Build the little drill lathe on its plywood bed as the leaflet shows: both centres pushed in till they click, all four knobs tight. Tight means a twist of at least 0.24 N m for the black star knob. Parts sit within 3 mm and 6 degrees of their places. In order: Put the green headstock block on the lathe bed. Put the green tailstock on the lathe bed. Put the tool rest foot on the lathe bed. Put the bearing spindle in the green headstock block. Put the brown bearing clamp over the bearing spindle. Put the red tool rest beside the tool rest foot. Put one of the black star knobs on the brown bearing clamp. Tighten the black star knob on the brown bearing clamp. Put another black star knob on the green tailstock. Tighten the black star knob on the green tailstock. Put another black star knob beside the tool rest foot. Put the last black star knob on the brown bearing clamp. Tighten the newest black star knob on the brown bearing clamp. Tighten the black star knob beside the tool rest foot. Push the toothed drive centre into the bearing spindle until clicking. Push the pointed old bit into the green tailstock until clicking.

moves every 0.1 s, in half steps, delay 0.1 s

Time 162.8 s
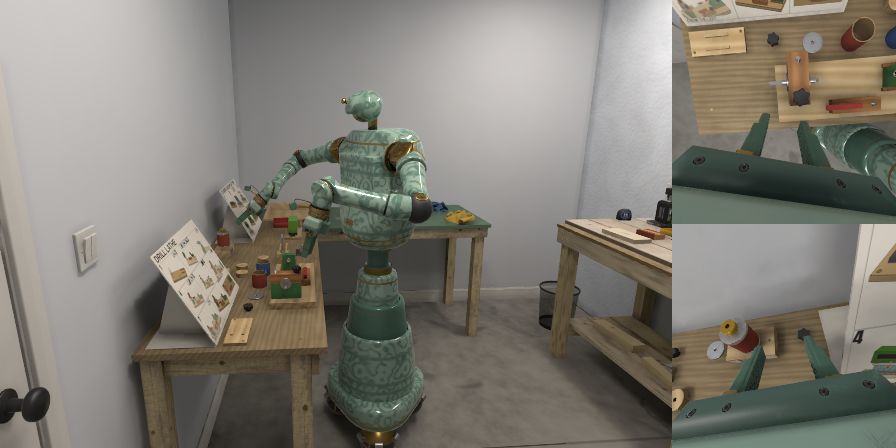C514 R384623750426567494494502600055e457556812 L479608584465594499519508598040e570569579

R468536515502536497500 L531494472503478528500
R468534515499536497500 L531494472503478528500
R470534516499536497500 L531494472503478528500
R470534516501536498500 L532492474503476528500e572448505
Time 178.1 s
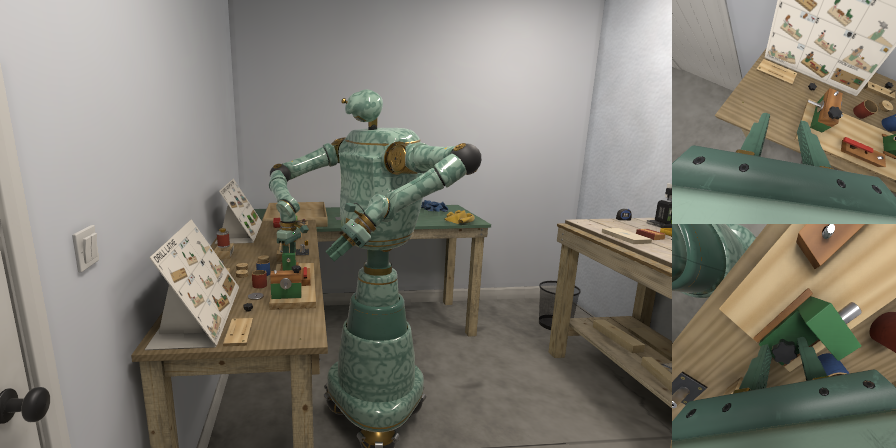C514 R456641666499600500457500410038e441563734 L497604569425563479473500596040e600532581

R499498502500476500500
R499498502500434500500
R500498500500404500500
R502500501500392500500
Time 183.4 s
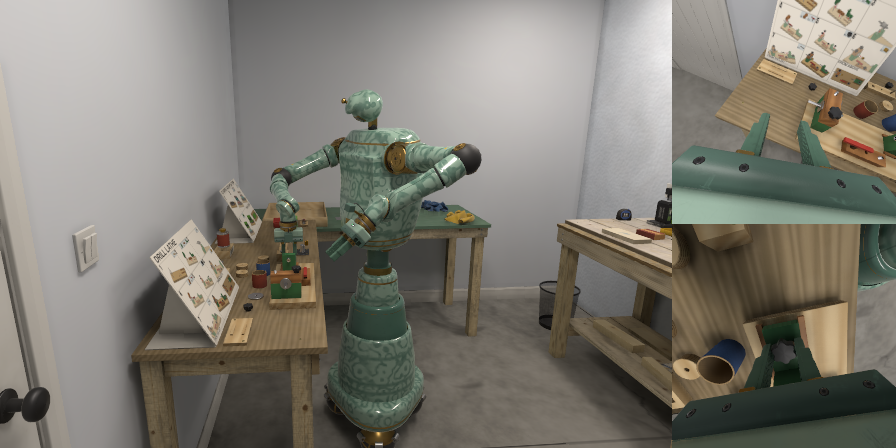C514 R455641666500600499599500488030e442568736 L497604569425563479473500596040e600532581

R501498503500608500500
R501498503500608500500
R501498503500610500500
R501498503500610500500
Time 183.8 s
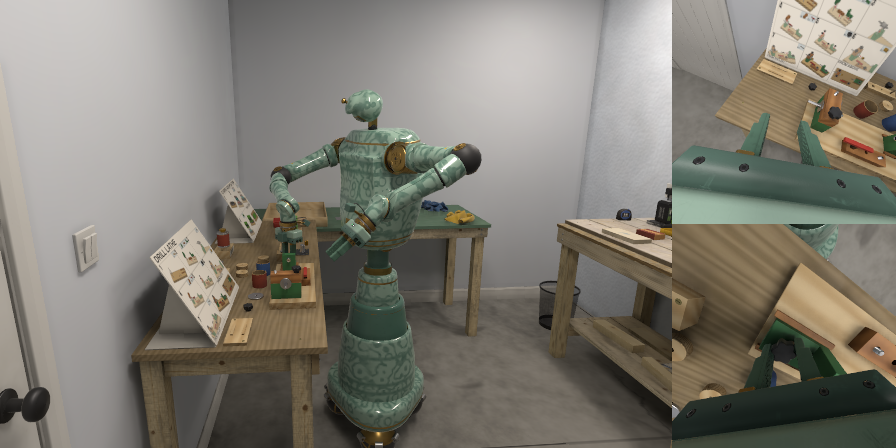C514 R455641666499600499560500420030e441566735 L497604569425563479473500596040e600532581

R501498503500608500500
R501498503500608500500
R502498501500608500500
R502498501500584500500
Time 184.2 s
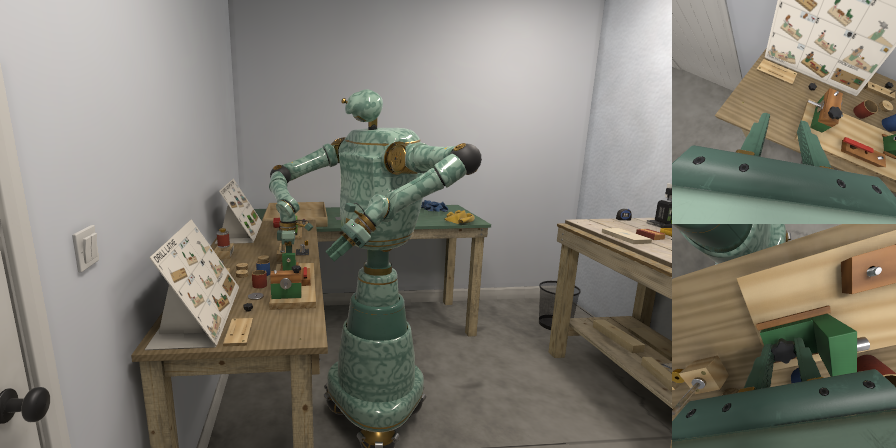C514 R455641666499600499484499401030e441564734 L497604569425563479473500596040e600532581

R502498501500542500500
hold
hold
R502496501500500500510
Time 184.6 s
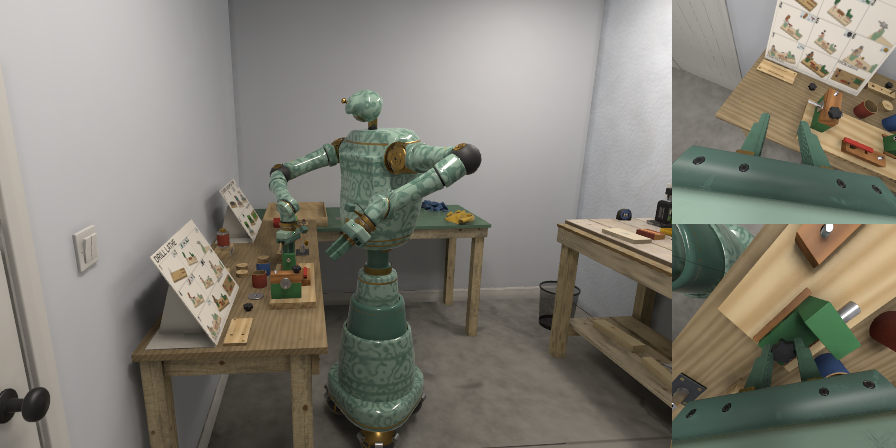C514 R455641666499600499456499410030e441564734 L497604569425563479473500596040e600532581

R502498501500500500508
hold
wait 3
R499498502500492500500
R499498502500454500500
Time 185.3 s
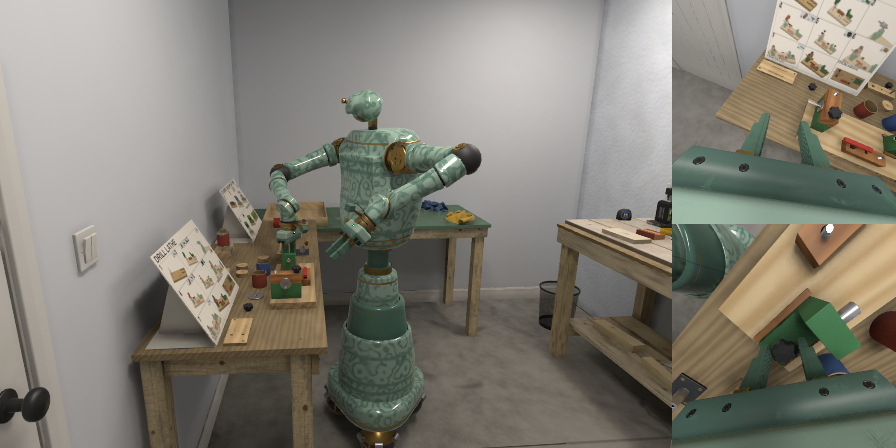C514 R456641666499600499457499410038e441564734 L497604569425563479473500596040e600532581

R500500500500414500500
R502500501500396500500
R502498501500392500500
R500498500500392500500
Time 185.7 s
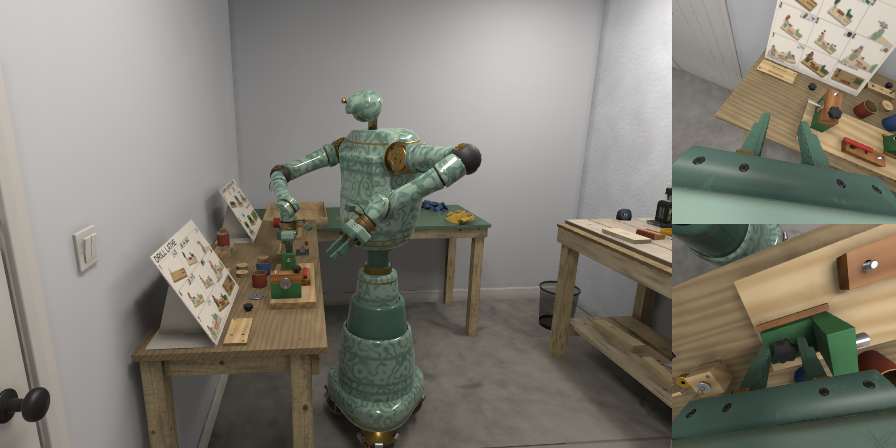C514 R456641667499600499517499402038e441565735 L497604569425563479473500596040e600532581

R500500500500392500500
R500500500500392500500
R502500501500392500500
R502500501502392501500
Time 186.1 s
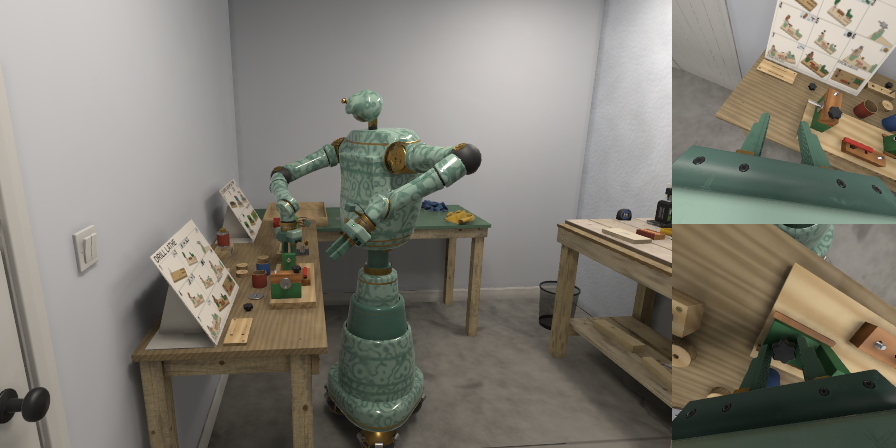C514 R455641666500600499583500444038e441567736 L497604569425563479473500596040e600532581

R500498500501392503500
R500498500500392500500
R500500500500392500500
R499500502500392500500
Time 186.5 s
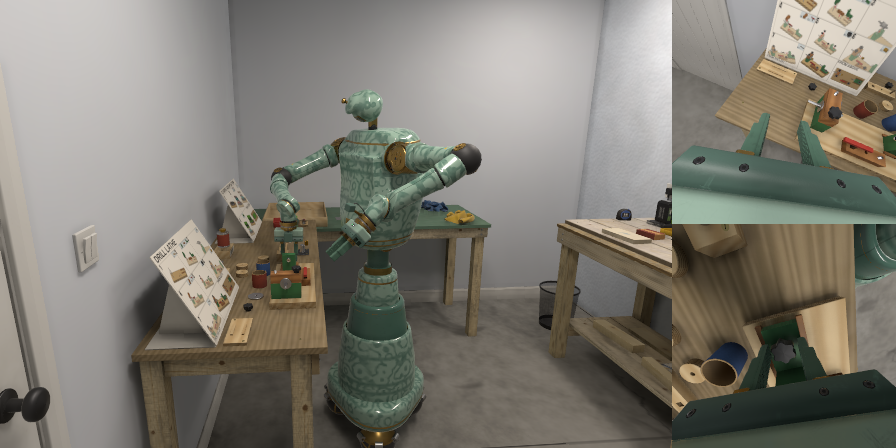C514 R456641666500600499598501521038e442569736 L497604569425563479473500596040e600532581

R499500502500392500500
R500498500500392500500
R500498500500392500500
R502500501499392502500
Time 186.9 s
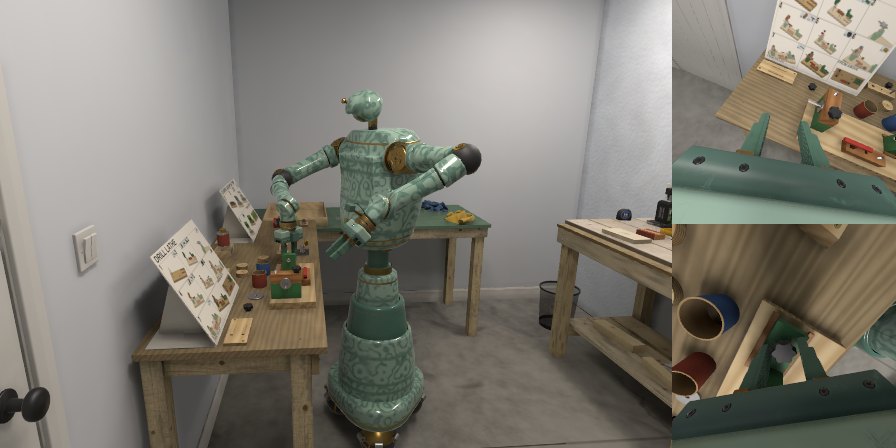C514 R455641666500600499552501585038e442570737 L497604569425563479473500596040e600532581

R502500501499392502500
R502500501502392501500
R500500500502392501500
R500500500500392500500
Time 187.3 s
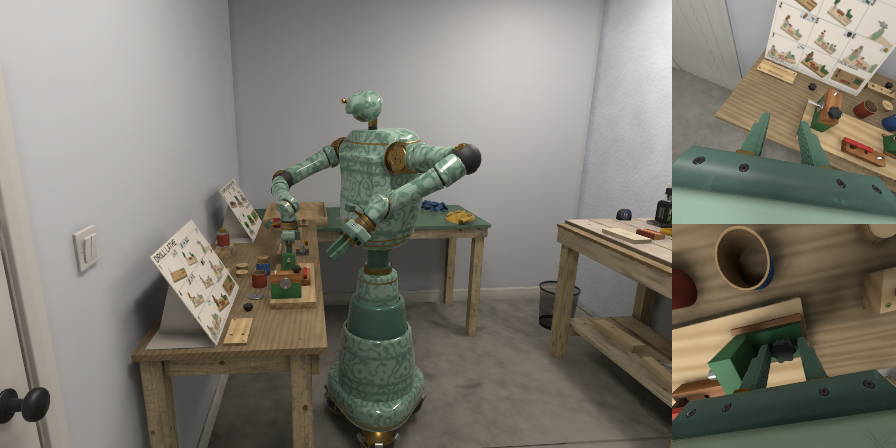C514 R456641666499600500475500597038e443571737 L497604569425563479473500596040e600532581

R500498500500392500500
R502498501500392500500
R502500501500392500500
R500500500500392500500
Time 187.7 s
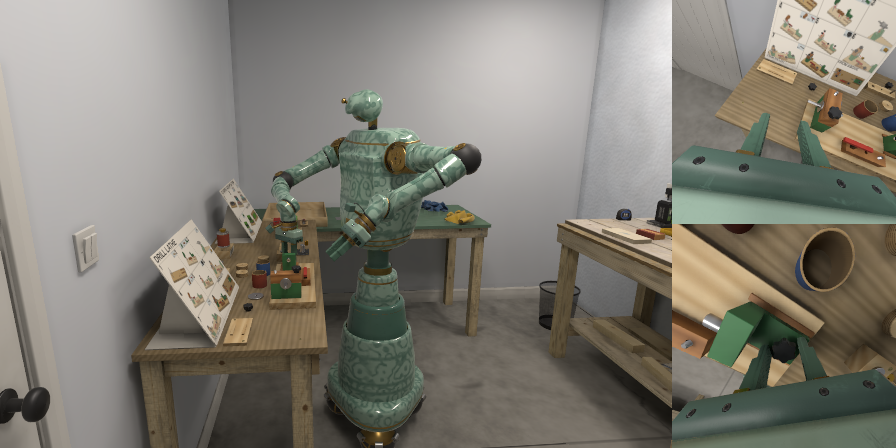C514 R456641666499600500413499549038e443573737 L497604569425563479473500596040e600532581

R500500500500398500500
R499498502500436500500
R499498502500476500500
hold
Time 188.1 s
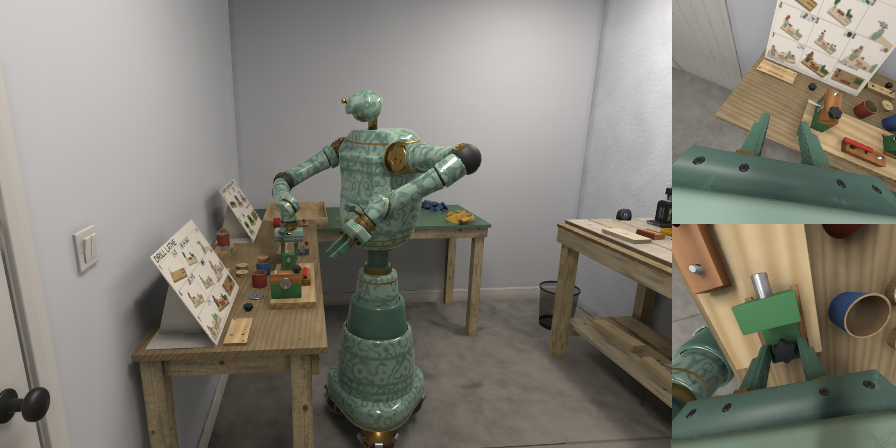C514 R456641666499600499400499494038e444573737 L497604569425563479473500596040e600532581

R500500500500500500462
hold
hold
hold
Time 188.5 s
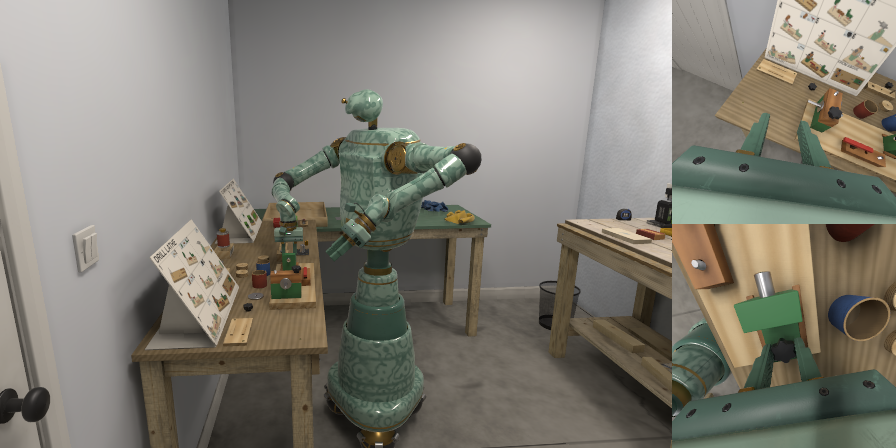C514 R455641666499600500400499492030e444573737 L497604569425563479473500596040e600532581

R502500501500508500500
R502500501500546500500
R502500501500586500500
R502500501500604500500
